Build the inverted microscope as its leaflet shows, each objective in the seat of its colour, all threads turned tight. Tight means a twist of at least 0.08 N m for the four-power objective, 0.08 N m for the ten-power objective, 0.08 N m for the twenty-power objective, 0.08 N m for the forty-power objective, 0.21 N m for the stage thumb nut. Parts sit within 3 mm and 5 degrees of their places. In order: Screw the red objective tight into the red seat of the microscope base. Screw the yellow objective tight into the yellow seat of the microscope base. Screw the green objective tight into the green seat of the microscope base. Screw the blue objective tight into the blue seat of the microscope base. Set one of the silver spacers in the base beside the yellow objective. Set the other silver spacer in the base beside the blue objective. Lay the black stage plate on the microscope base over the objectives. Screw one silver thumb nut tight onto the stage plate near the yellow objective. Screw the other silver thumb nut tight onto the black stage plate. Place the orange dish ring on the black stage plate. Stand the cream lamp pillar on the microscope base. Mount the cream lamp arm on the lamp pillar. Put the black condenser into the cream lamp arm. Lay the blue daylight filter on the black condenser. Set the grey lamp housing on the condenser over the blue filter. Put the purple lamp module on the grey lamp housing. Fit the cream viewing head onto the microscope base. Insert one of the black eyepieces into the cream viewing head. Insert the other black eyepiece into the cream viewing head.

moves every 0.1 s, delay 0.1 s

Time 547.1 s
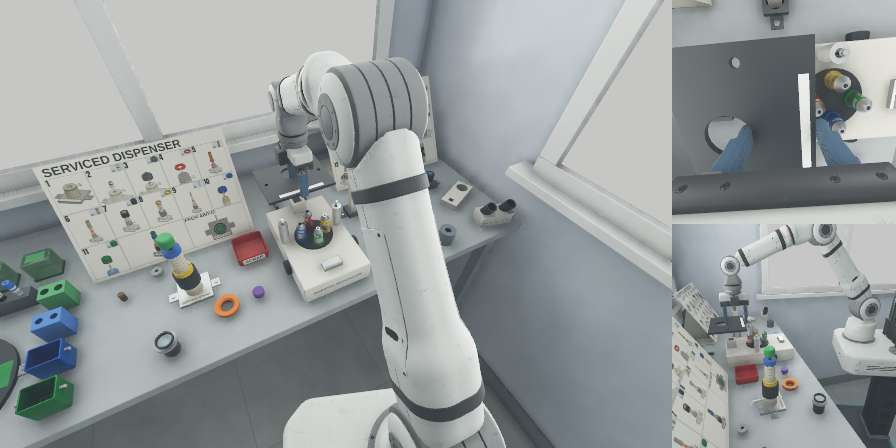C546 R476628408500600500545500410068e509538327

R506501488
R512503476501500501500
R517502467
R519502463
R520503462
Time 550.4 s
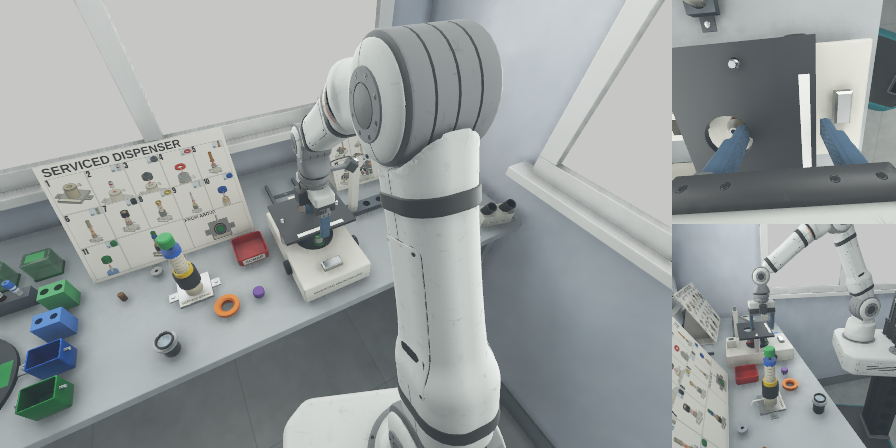C546 R488638383500600500545500411079e516526311

R507474504500495500500
R523474514500481501500
R541482524501466502500
R552493531501458502500
R555501531502455502500
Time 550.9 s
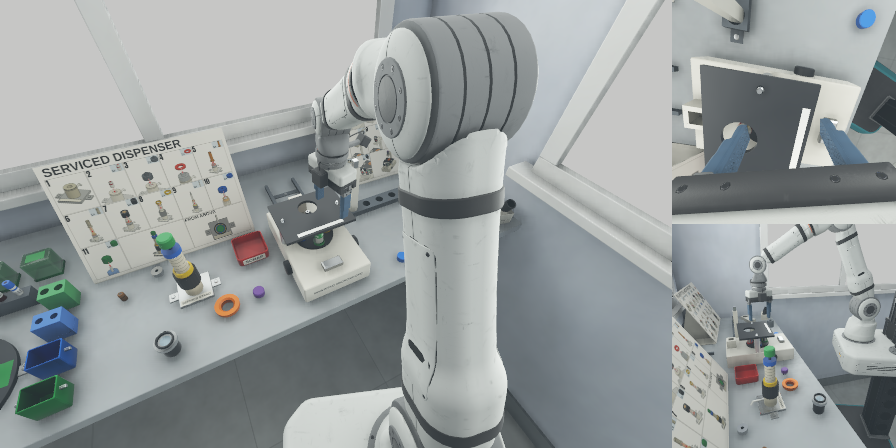C546 R500628390498600501571502430079e521525309

R554508532502454501500
R555512532502454500500
R554518532501454499500
R553523531502455499500
R552526531502456499500
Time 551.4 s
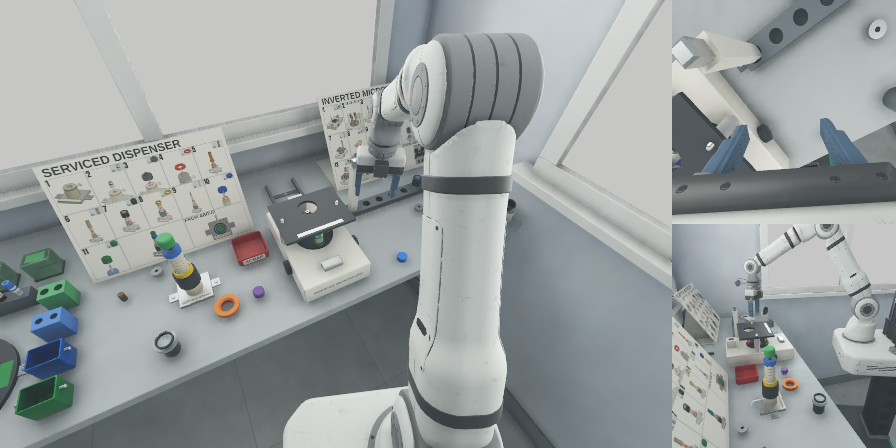C546 R528633406496600500600504503079e531530321

R551527530501456498500
R550529530501456498500
R549531530501457498500
R549533529501458499500
R545535526501461499500
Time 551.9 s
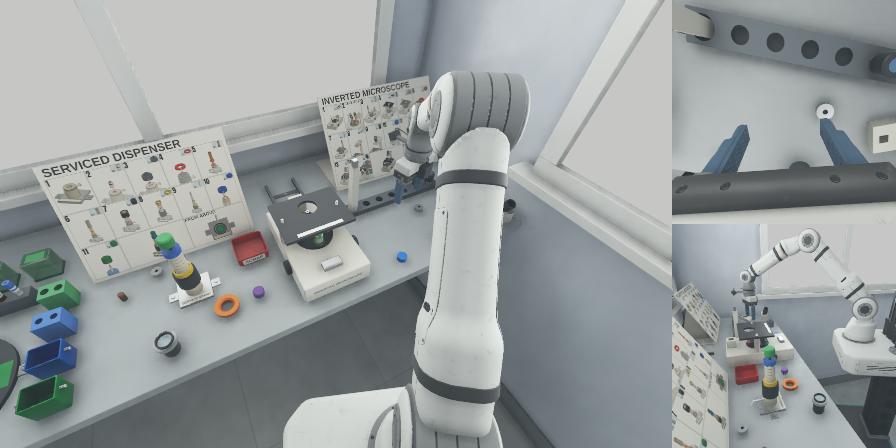C546 R555648421498600500570501572079e542544338

R532536519501472499500
R517532511501484499500
R505520504
R501507501501498499500
hold
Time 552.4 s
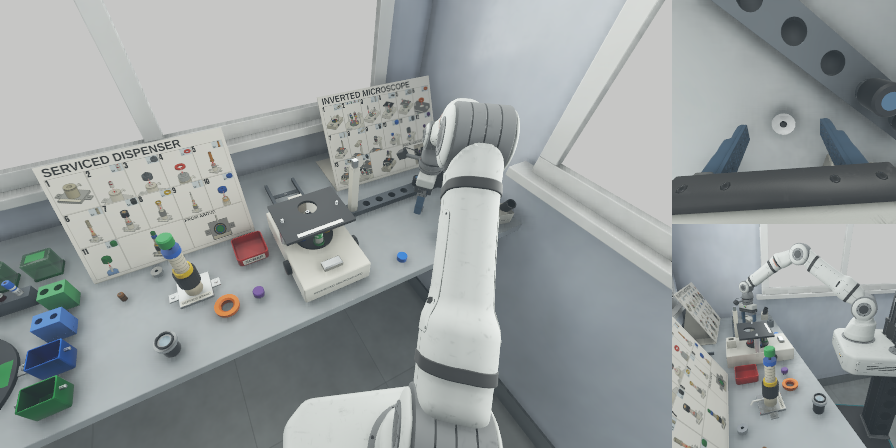C547 R567663428499600500541500591079e550558348

R499499500
hold
hold
R500500500500500500462
hold
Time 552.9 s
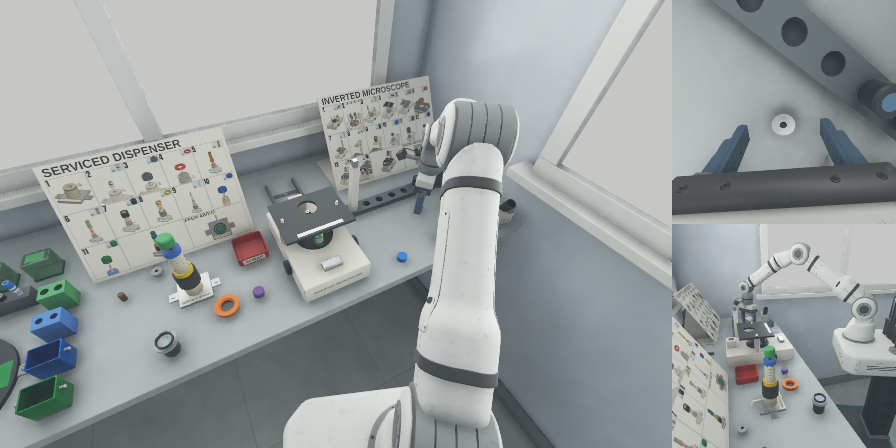C546 R566663428500600500540500592079e550558348

hold
hold
hold
hold
hold
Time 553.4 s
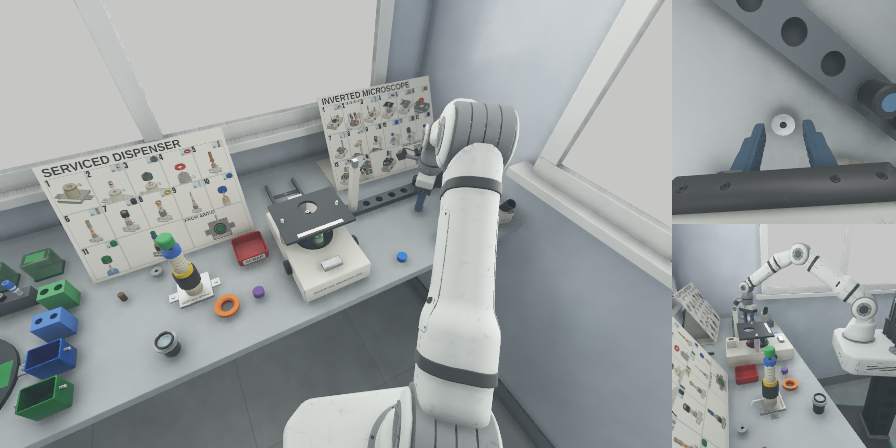C546 R566663428500600500540500592041e550558348

hold
R499502500
R499507500
R499512500
R499513501
R499510500
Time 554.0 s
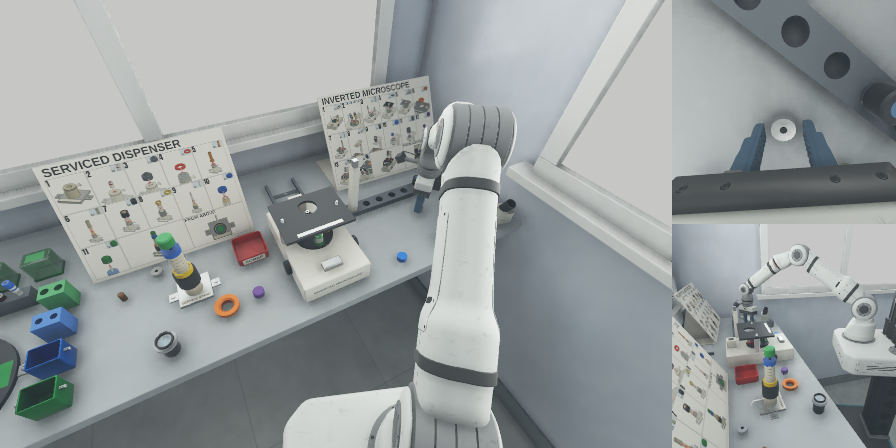C546 R566666428500600500540500592041e550559349

hold
hold
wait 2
R500500500500500500460
hold
hold
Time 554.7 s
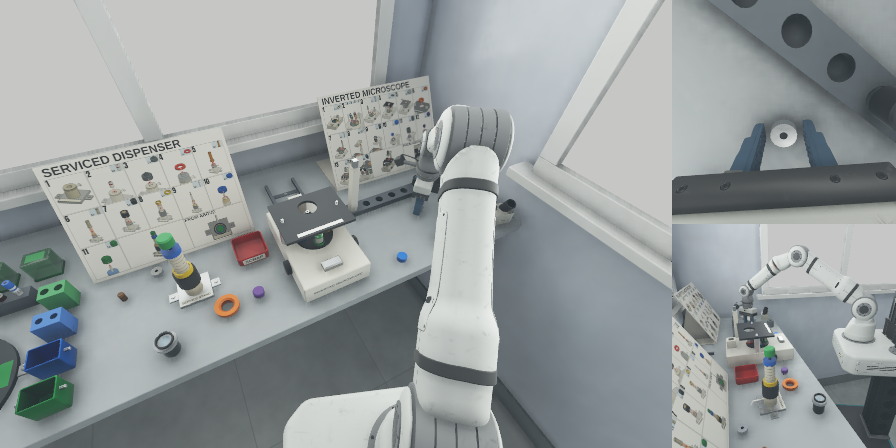C546 R566668428500600500540500592041e550561350

hold
hold
hold
R500497500
R499485499500499500500
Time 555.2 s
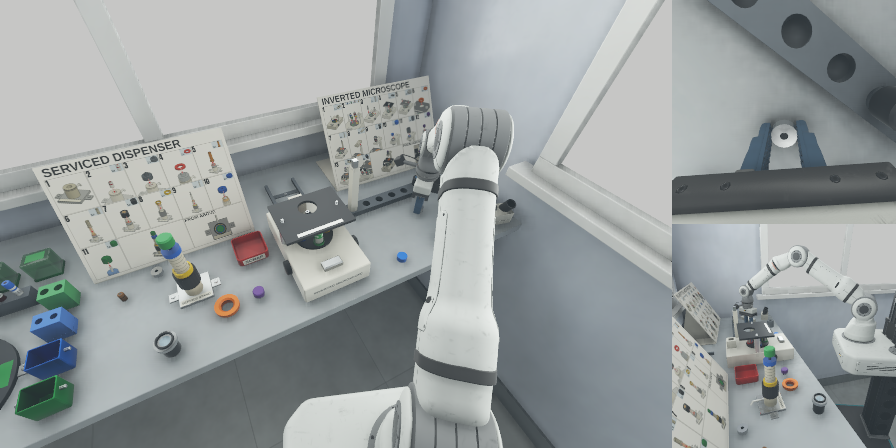C546 R566668428500600500540500592027e550561350

R494470497500495500500
R481459491500484500500
R467455486500472500500
R457457481500464500500
R452461479499460500500
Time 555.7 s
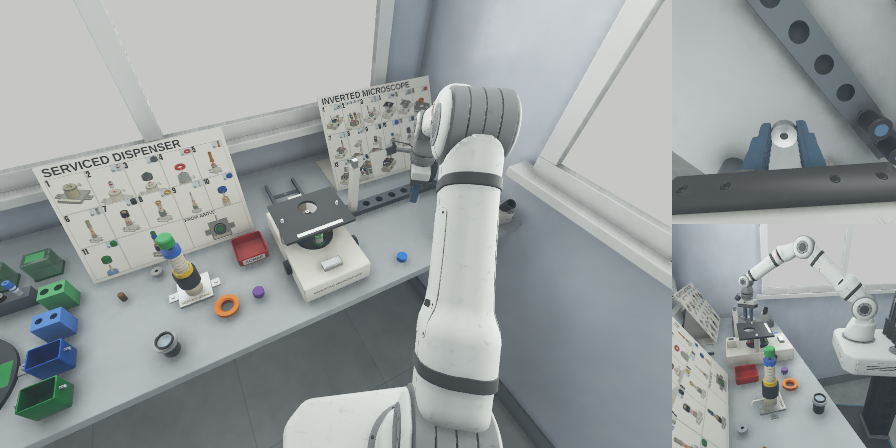C546 R556651424500600501513499599027e545551344

R451464478499459501500
R450464478499458501500
R450465478500458501500
R450466478500457501500
R450467477500457501500
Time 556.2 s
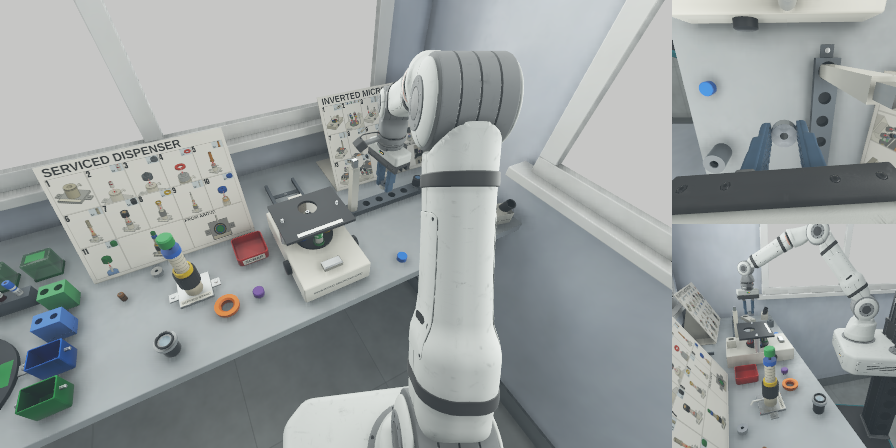C546 R531632413500600500443500582027e533536330

R449468476500457500500
R449470475500456500500
R451475476499457501500
R463492482499467501500
R476509489500479501500
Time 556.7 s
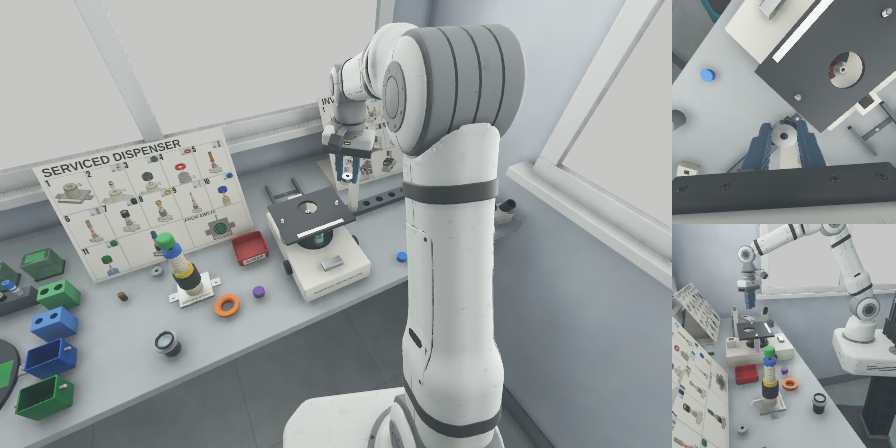C546 R505618401500600500402500519027e523528316

R489513495500490501500
hold
R500500500500500500500
R501500500
R500503500
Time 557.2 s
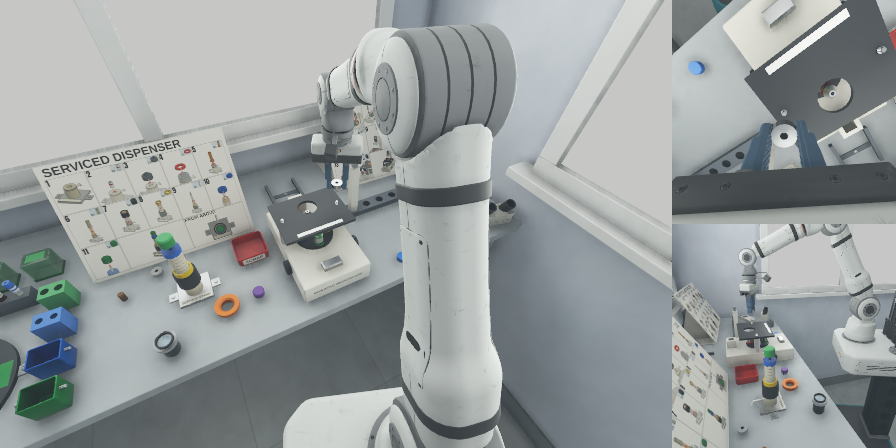C546 R501621399499600500400499506027e521528315

R500514500
R500526500
R500528500
R500521500
R500513499
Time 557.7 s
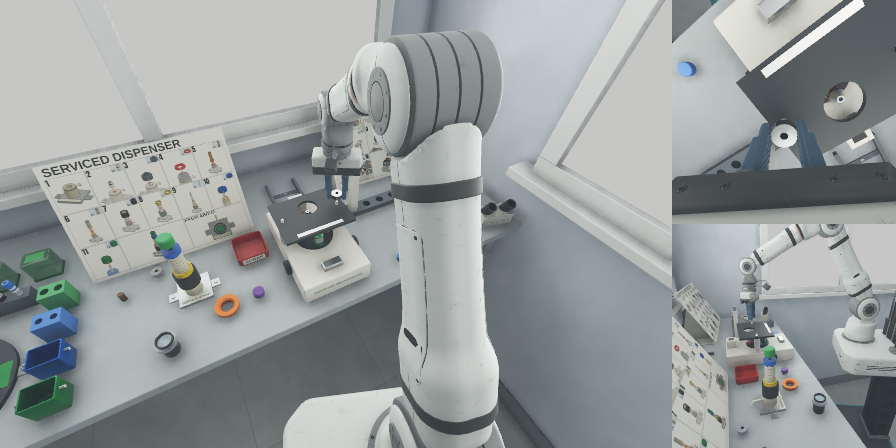C547 R501631399500600500400500506027e520530318

R500508500
hold
R500501500500505500500
R500500501500525500500
R500500501501548499500
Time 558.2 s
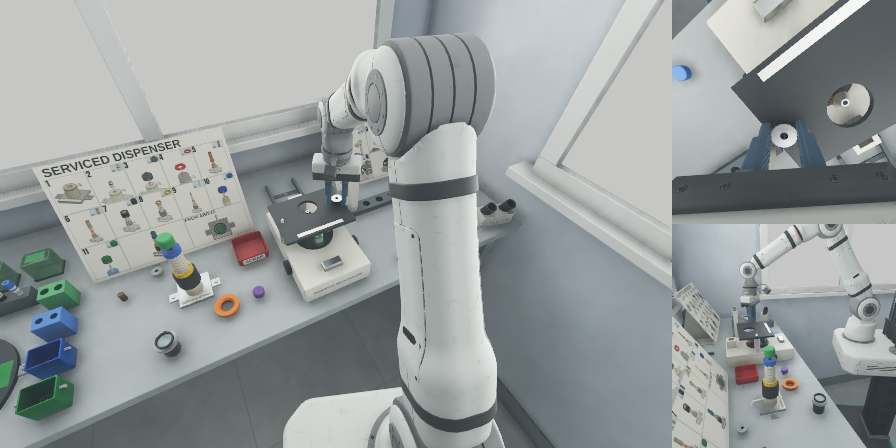C546 R501634399500600500401500512027e520531320

R500500501501560499500
R500500501500563499500
R501500501500563500500
R501500501500562499500
R501500501500562499500
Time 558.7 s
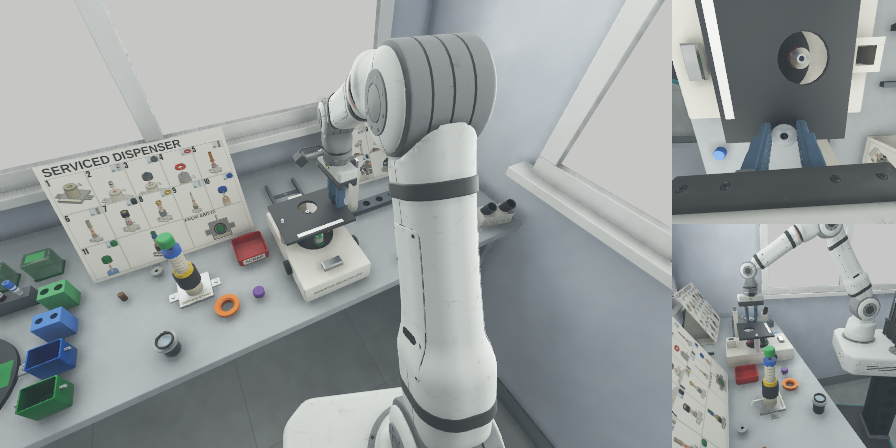C546 R500634399499600501462499592027e520530320

R501500501500563499500
R501500501500563499500
R501500501500563499500
R502500500500563500500
R502500500500563500500
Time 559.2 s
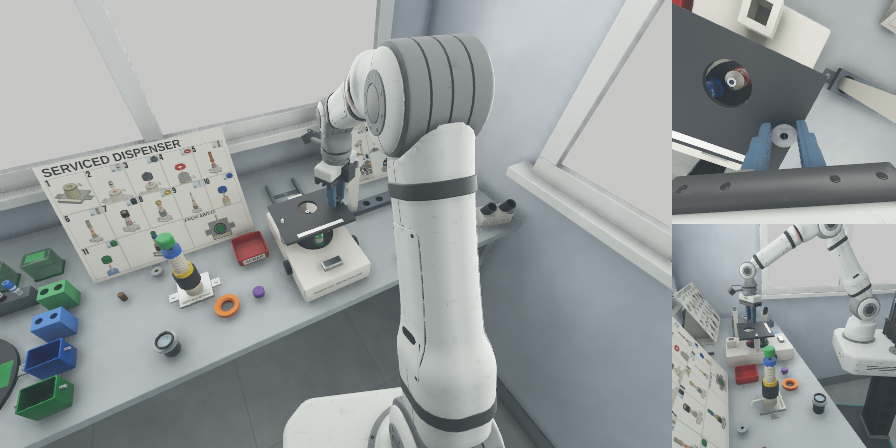C546 R500634400500600500566500575027e520531320

R502500500500563499500
R501500500500563499500
R501500499500562499500
R501500499499562499500
R501500499499563499500
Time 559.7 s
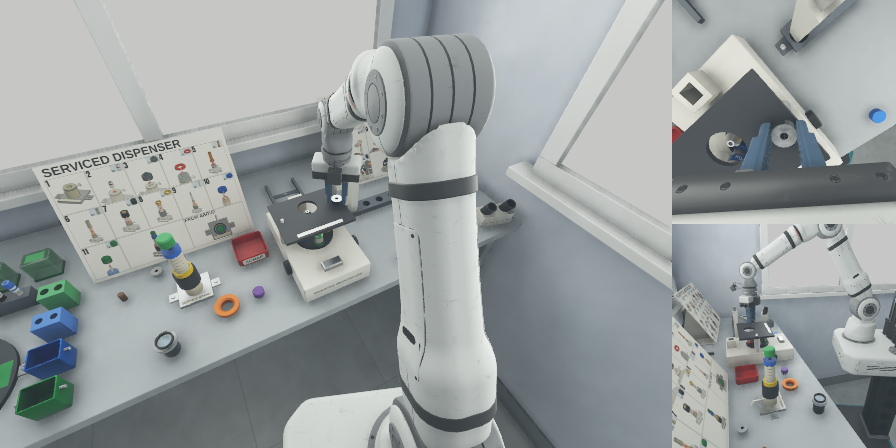C546 R501634400500600501597500474027e520531320

R501500499500563499500
R500500499500563499500
R500500499500562499500
R500500499500562499500
R500500499499563500500
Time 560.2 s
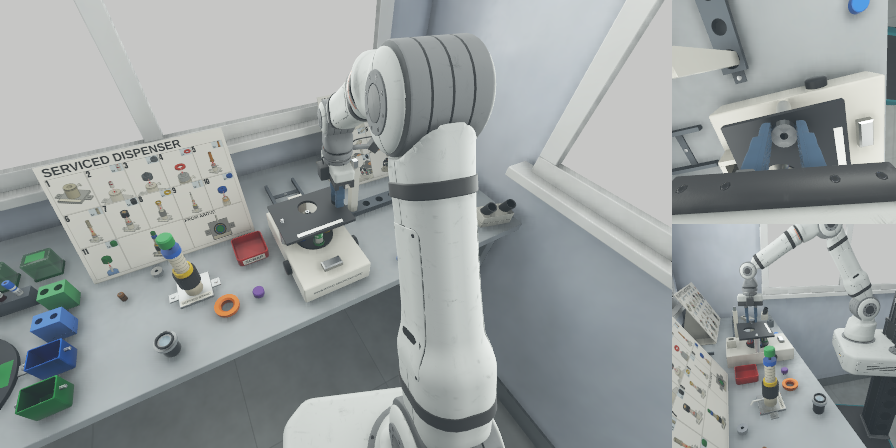C546 R501634400500600500520500402027e520531320

R500500499500563500500
R499500500500563500500
R499500500500563500500
R499500500500559499500
R500500500500538500500
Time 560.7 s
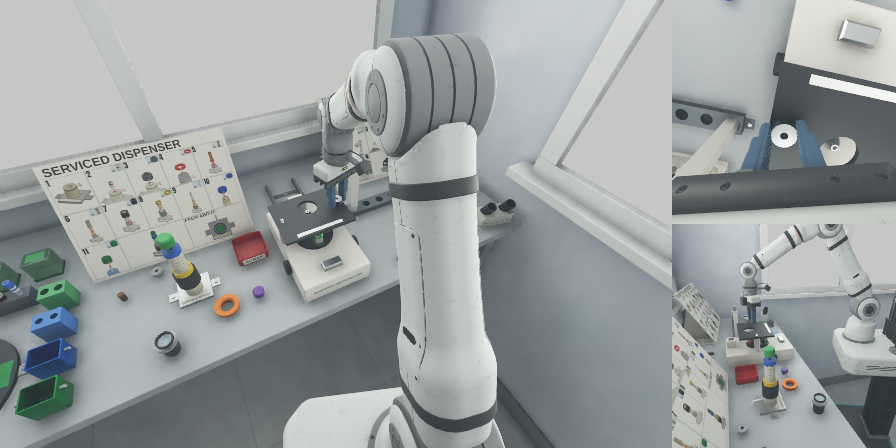C546 R501634399500600500421500439027e520531320

R500500501500515500500
hold
hold
R500500501500496500510
R500500501500489500508
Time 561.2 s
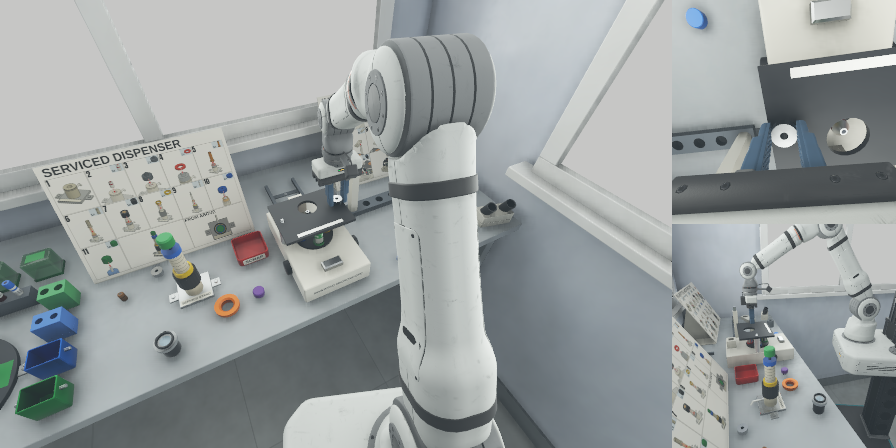C546 R501634399500600500409500459027e520531320

R500500501500471500500
R500500501500453500500
R500500500500443501500
R500499500500441501500
R501499500500441501500
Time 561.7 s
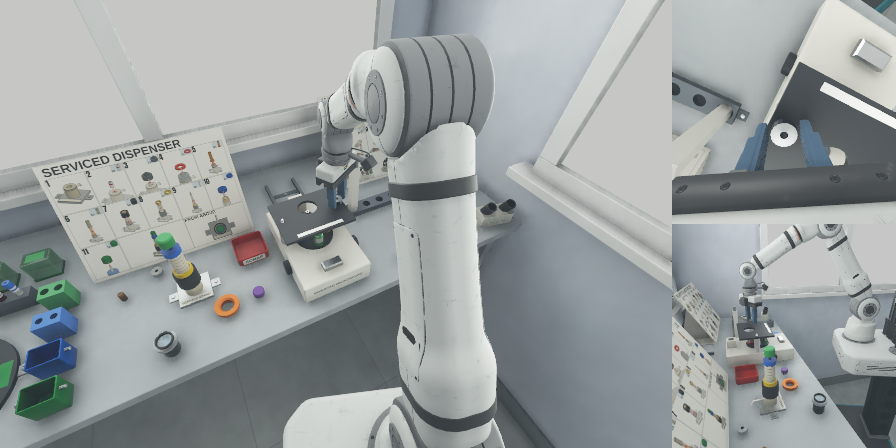C546 R501634399500600500456500410035e520531320

R500499500500441500500
R500499500500442500500
R499499500500442501500
R500499500500441501500
R500500500500441501500
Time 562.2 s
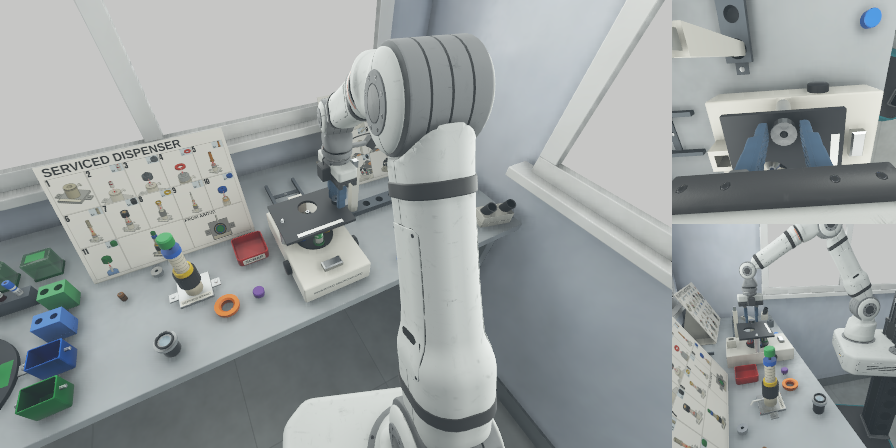C546 R501634400500600500555500417035e520531320

R500500500500441500500
R500500500500441500500
R500499500500441500500
R500499499500442501500
R500499500500442501500
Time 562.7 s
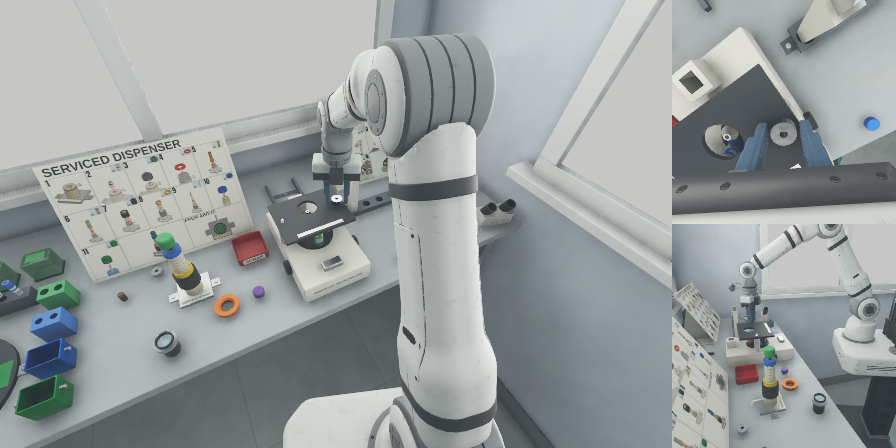C546 R501634400500600500600500506035e520531320

R500500500500442500500
R500500500500441500500
R500500499500441500500
R501500500500441501500
R500500500500441501500
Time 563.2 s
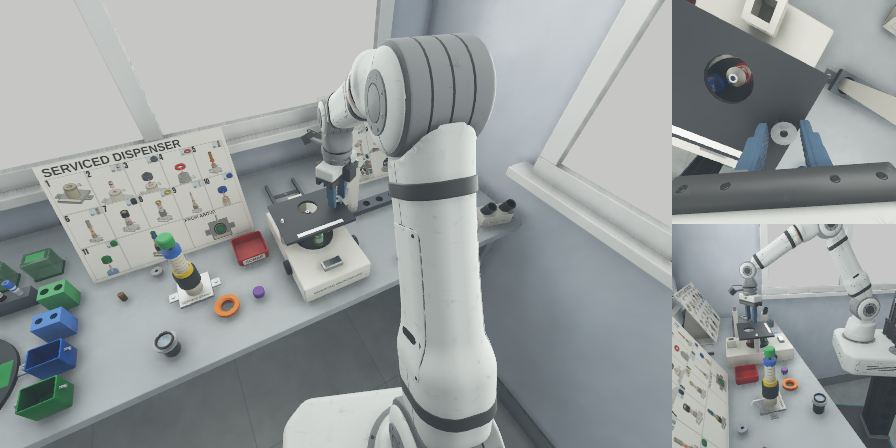C546 R501634399500600500545500589035e520531320

R500500500500442500500
R500499500500442500500
R500499500500441500500
R500500500500441501500
R500500500500441501500
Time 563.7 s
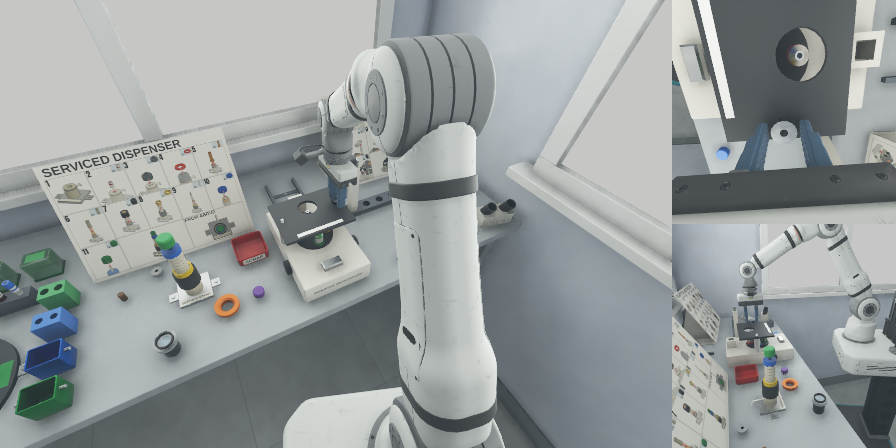C546 R501634400500600500445500584035e520531320

R500500500500445500500
R500500500500465500500
R500500499500486500500
hold
R500499500
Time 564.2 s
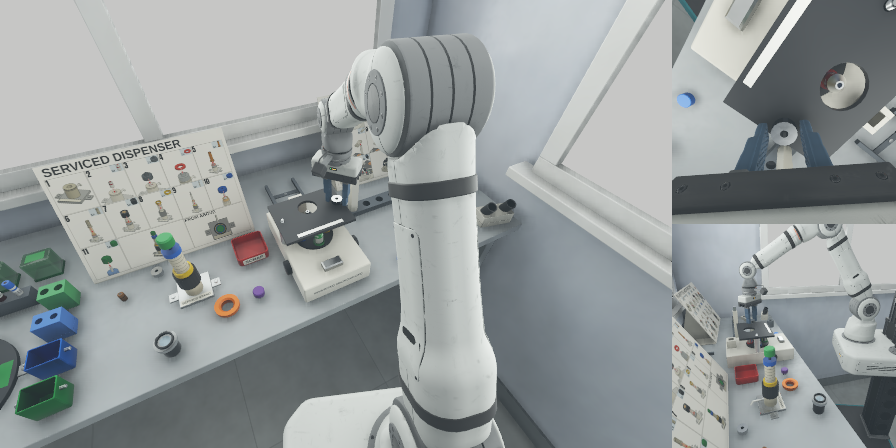C546 R501634399500600500406500535035e520531320

R500500500500501500484
R500500500500504500500
R500500500500511500500
R500499500500529500500
R500499500500547500500
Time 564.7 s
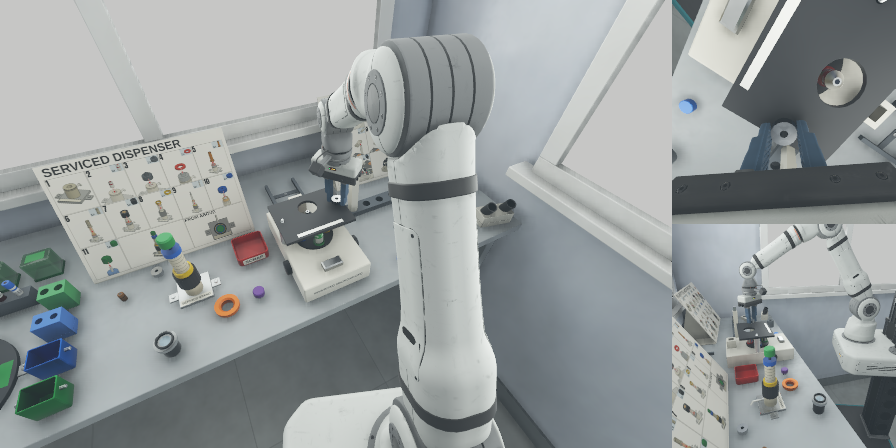C546 R501634400500600500411500546027e520531320

R500499500500556499500
R500499500500558499500
R500499500500559499500
R500499500500559499500
R500499500500559499500
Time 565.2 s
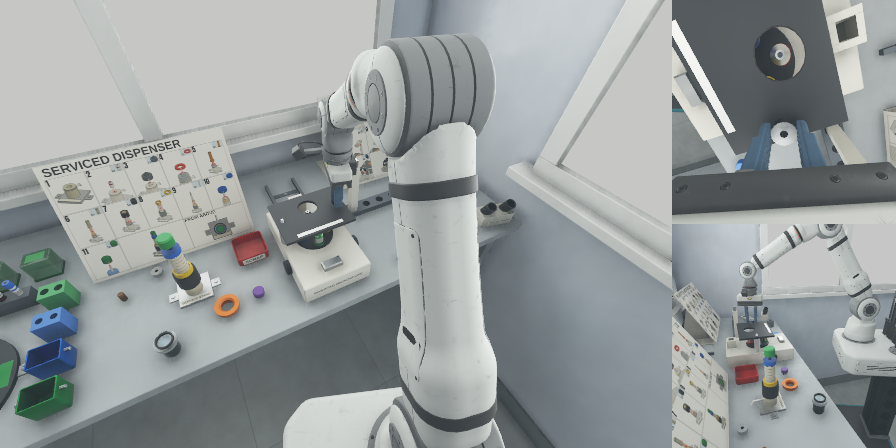C546 R501634400500600500490500600027e520531320

R500499500500559499500
R500499500500559499500
R500499500500558500500
R500500500500558500500
R500500500500559499500
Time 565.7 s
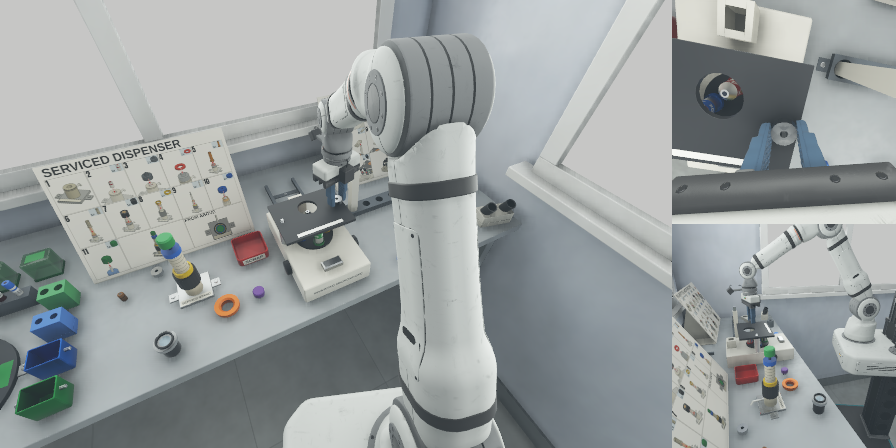C546 R501634400500600500581500559027e520531320

R500500500500559499500
R500500500500559499500
R500500500500559499500
R500500500500559499500
R500500500500558499500
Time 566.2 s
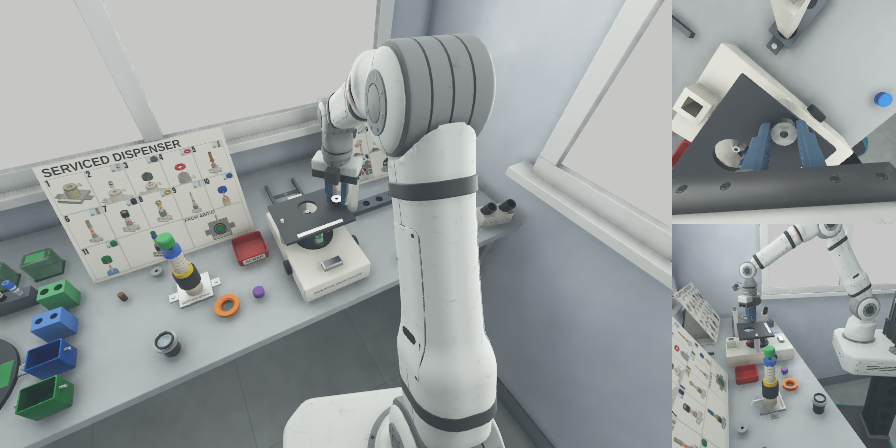C546 R501634400499600500591500459027e520531320

R500500500500558499500
R500500500500559499500
R500500500500559499500
R500500500500559499500
R500500500500559500500
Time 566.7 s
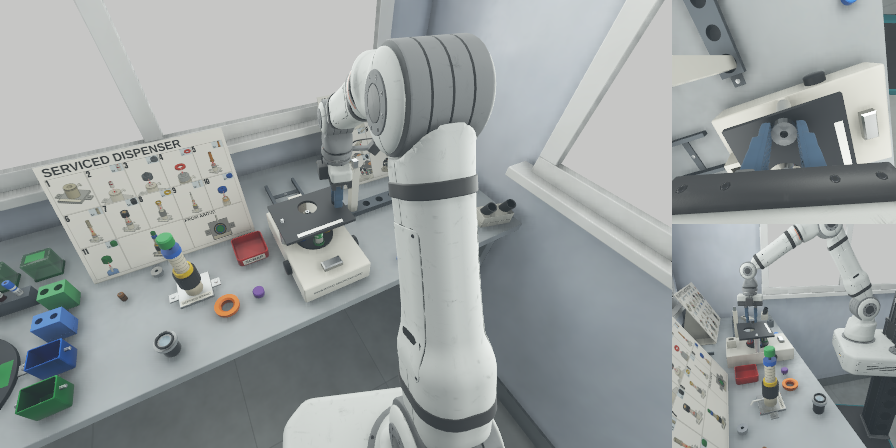C546 R501634400500600500511501401027e520531320

R500500500500559500500
R500500500500559500500
R500500500500559500500
R500500500500555500500
R500500500499535500500
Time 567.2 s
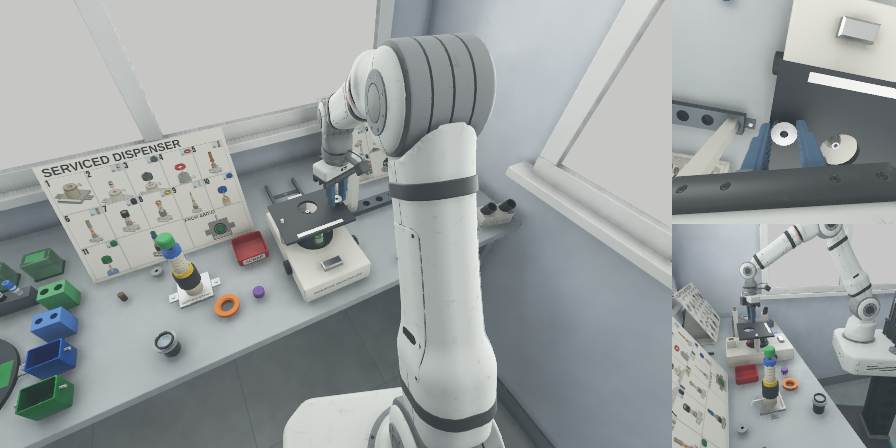C546 R501634400500600501420500441027e520531320

R500500500499514500500
hold
R500500500500500500500
R500500500500499500510
R500500500500496500507
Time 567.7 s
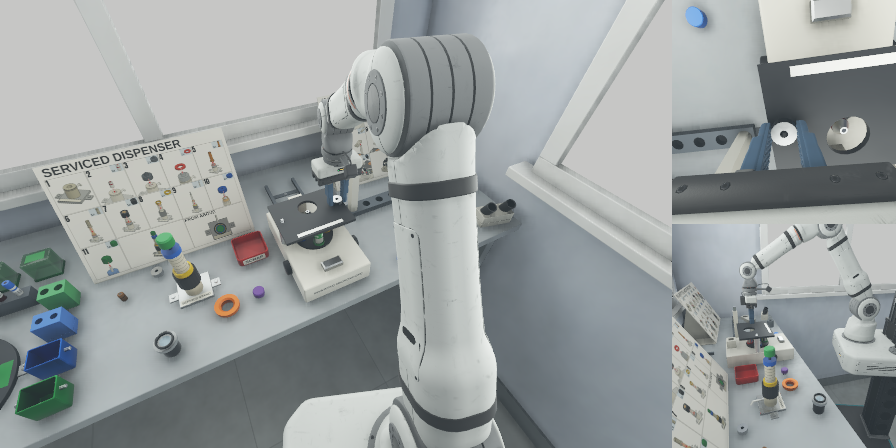C546 R501634400500600500409500459027e520531320

R500499500500489500500
R500499500500471500500
R500499500500453500500
R500500500500444501500
R500500500500442501500
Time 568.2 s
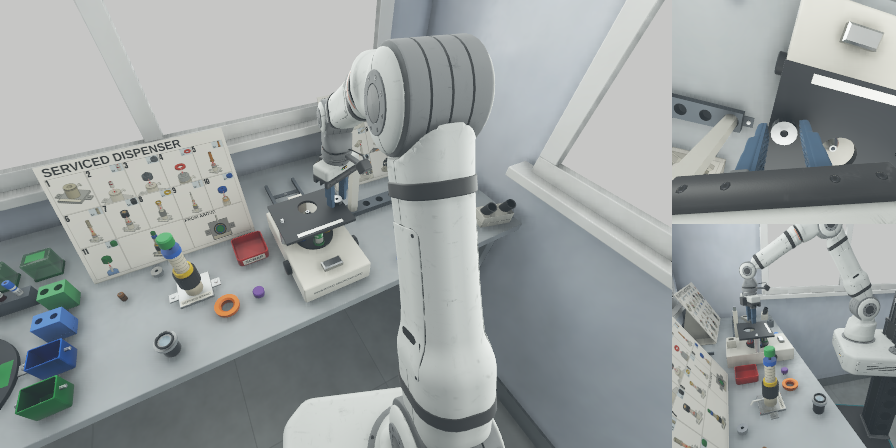C546 R501634400500600500439500421034e520531320

R501500500500442501500
R500500500500441500500
R500500499500441500500
R500499499500441500500
R500499500500442501500
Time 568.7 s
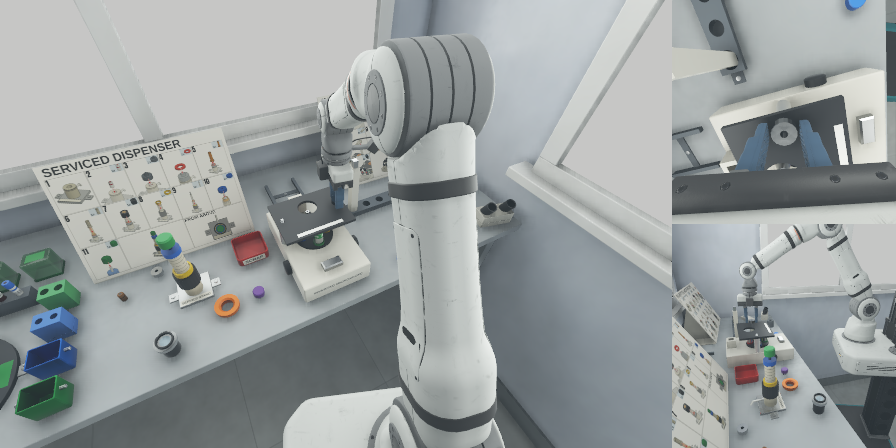C546 R501634399500600500537500407034e520531320

R500499500500442501500
R500500500500441500500
R500500500500441500500
R500500500500441500500
R500500500500441501500
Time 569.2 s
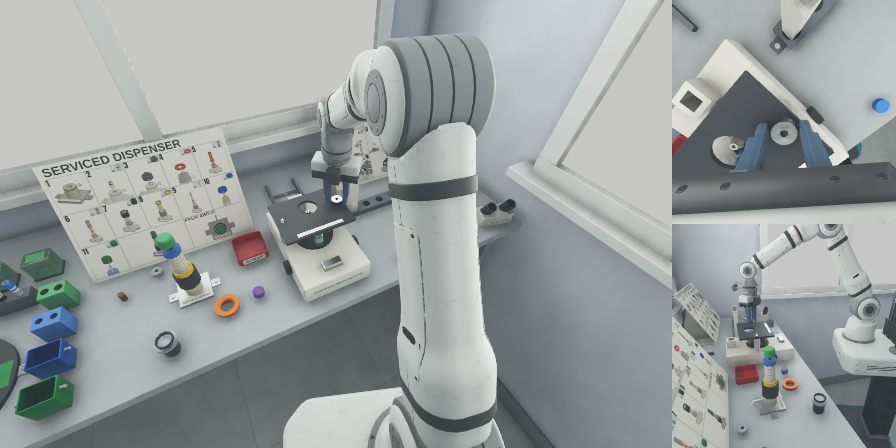C546 R501634400500600500599500485034e520531320

R500500499500441501500
R500499499500442500500
R500499500500442500500
R500500500500441500500
R501500500500441500500
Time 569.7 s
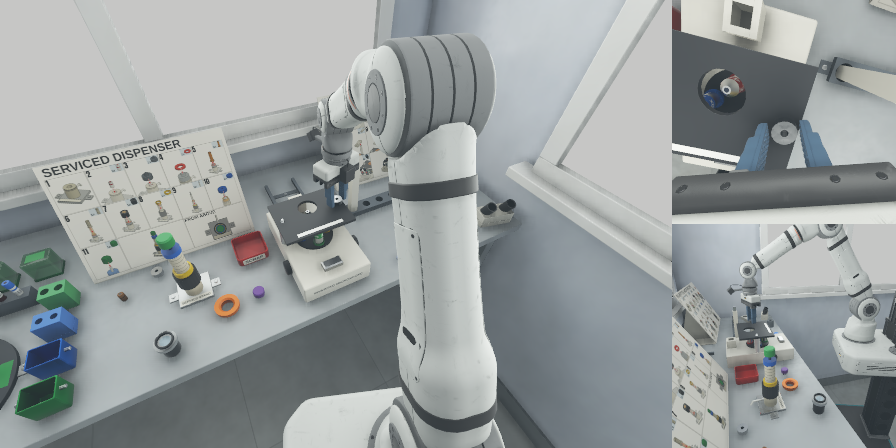C546 R501634400500600500563500578034e520531320

R500500500500441500500
R500499500500442501500
R500500500500442501500
R500500500500441500500
R500500500500441500500
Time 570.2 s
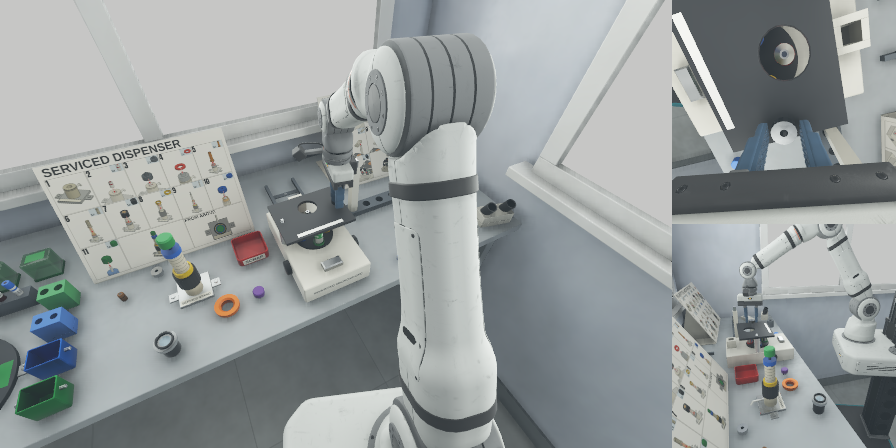C546 R501634400500600500464500593034e520531320

R500500500500441500500
R501500500500445501500
R500500500500465501500
R500499500500486500500
hold
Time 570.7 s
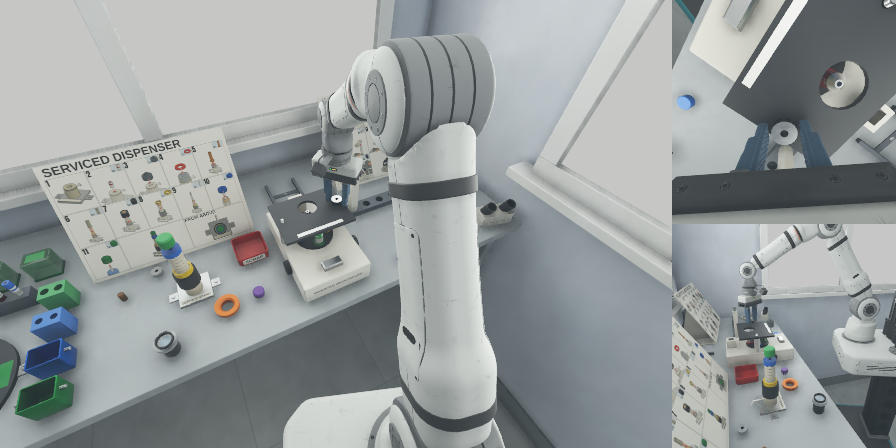C546 R501634400500600500407500536034e520531320

hold
R500500500500504500484
R500500500500511500500
R500500500500529500500
R500500499500547500500
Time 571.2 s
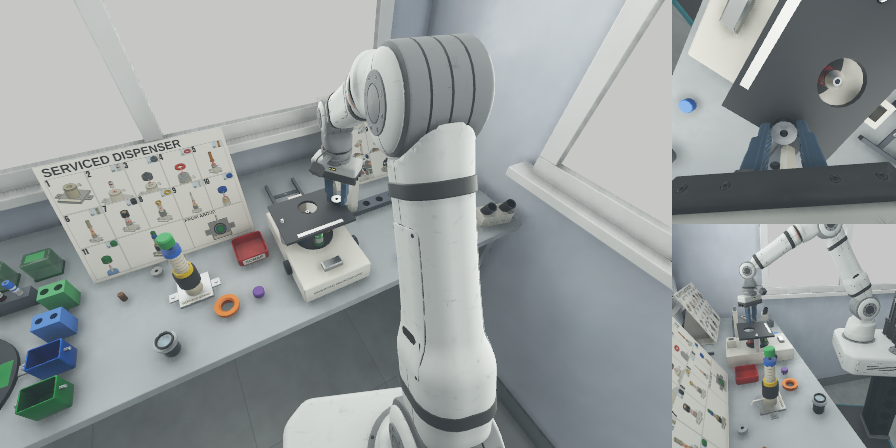C546 R501634400500600500411500545028e520531320

R500500499500557500500
R500500499500559499500
R500500500500559499500
R500500500500559499500
R500500500500559499500
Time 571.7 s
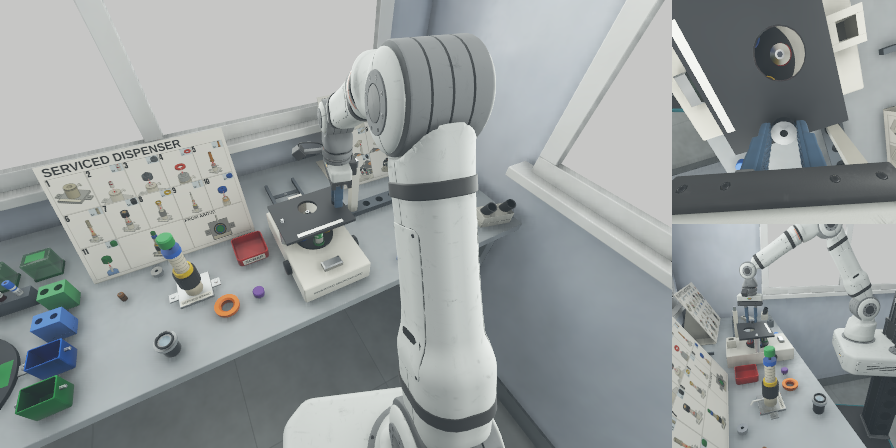C546 R501634400500600500490500600027e520531320

R500500500500558499500
R500500500500558500500
R500500500500559500500
R500500500500559499500
R500500500500559499500
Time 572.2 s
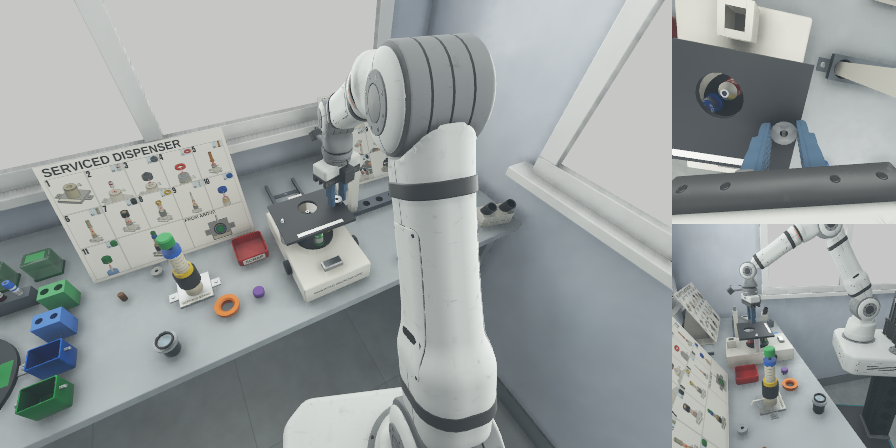C546 R501634400500600500581500558027e520531320

R500500500500559499500
R500500500500559499500
R500500500500558499500
R500500500500558499500
R500500500500559499500
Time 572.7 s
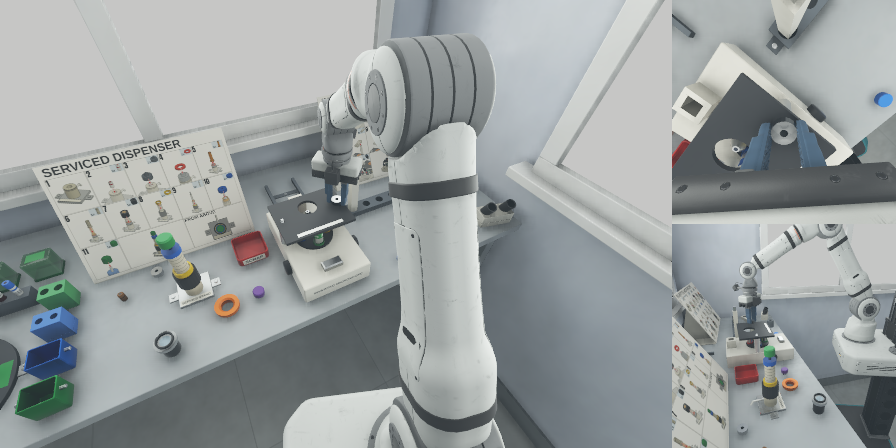C546 R501634399499600500591501460027e520531320

R500500500500559499500
R501500500500559499500
R501500500499559499500
R501500500499559499500
R501500500499558499500
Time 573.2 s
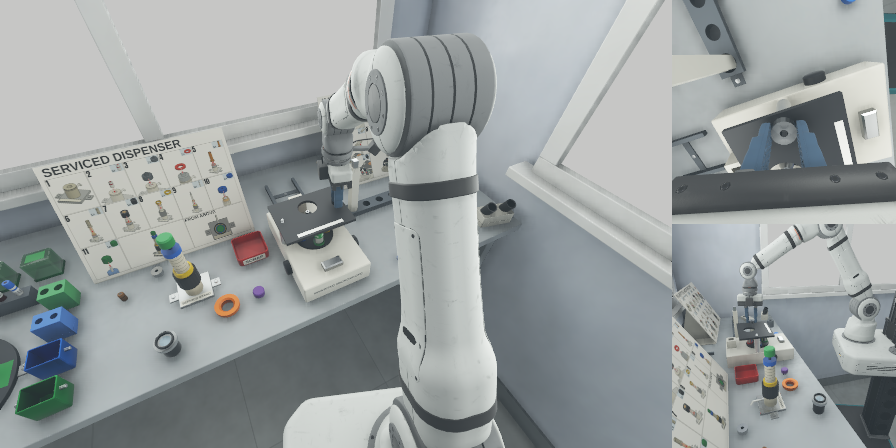C546 R501634400499600500511500401027e520531320

R501500500500558499500
R501500500500559499500
R501500500500559499500
R501500499500555499500
R501500499500536500500
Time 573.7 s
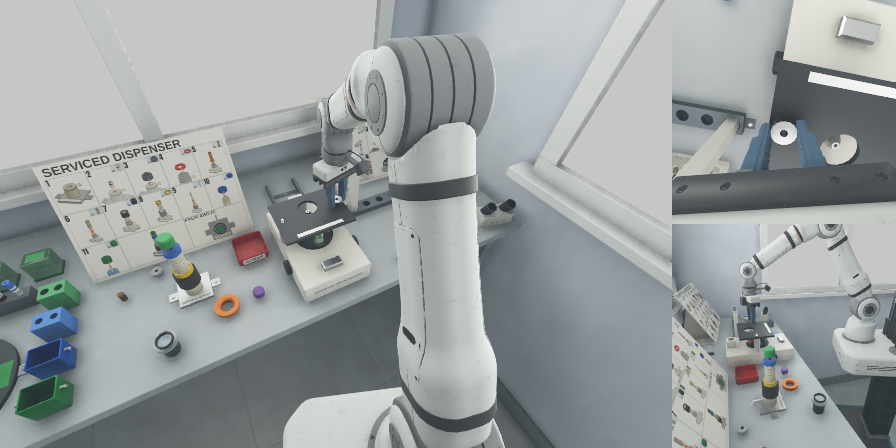C546 R501634400500600500420500440027e520531320

hold
hold
hold
R500500499500496500510
R500500499500489500507
R500500499500470500500
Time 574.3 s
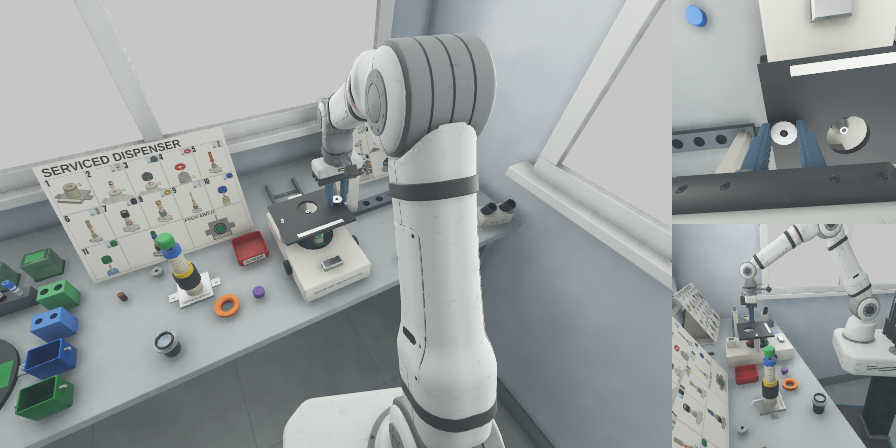C546 R501634400500600500409500458027e520531320

R500500500500452500500
R500499500500443500500
R500500500500441500500
R500500500500441500500
R500500500500440501500
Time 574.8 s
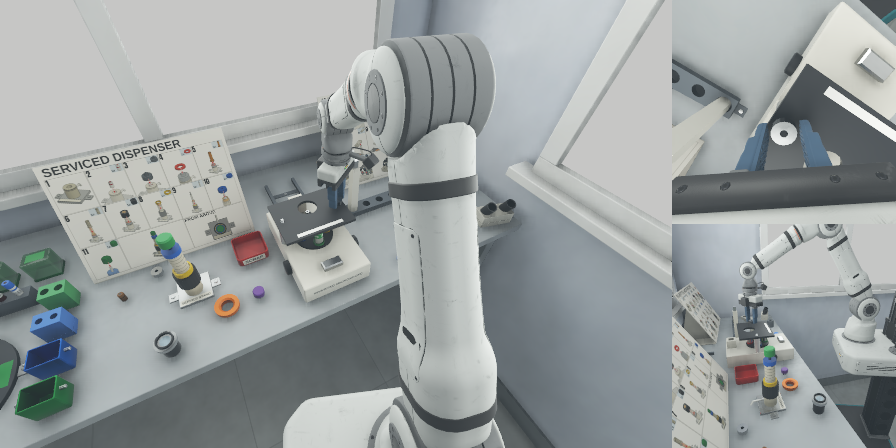C546 R501634399500600500466500406034e520531320

R500499500500440501500
R501499500500441500500
R500499500500441500500
R500500500500441500500
R500500500500441500500
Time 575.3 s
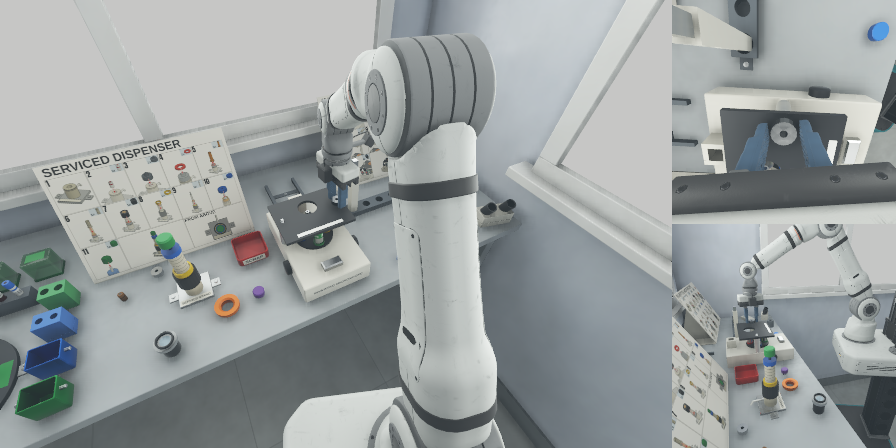C546 R501634400500600500565500424034e520531320

R500500500500441500500
R500499500500440500500
R500500500499440500500
R500500500499441500500
R500500500500441501500
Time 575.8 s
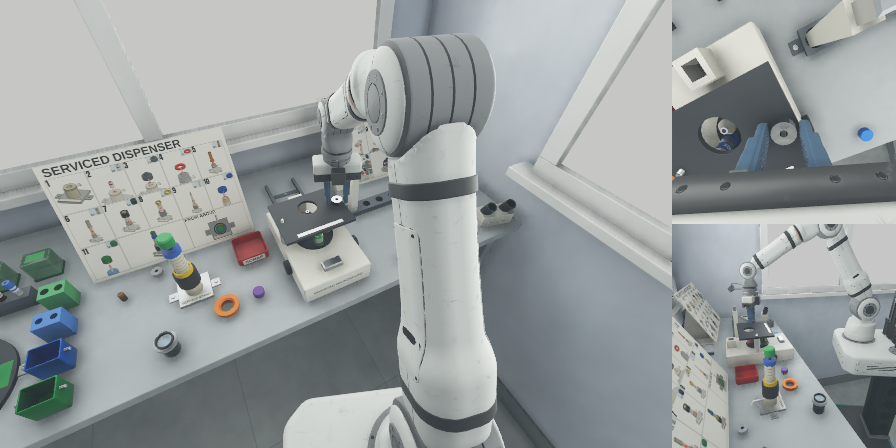C546 R501634400500600500598500520034e520531320

R500499500500441501500
R500499499500441501500
R500500500500441500500
R500500500500441500500
R500500500500440500500
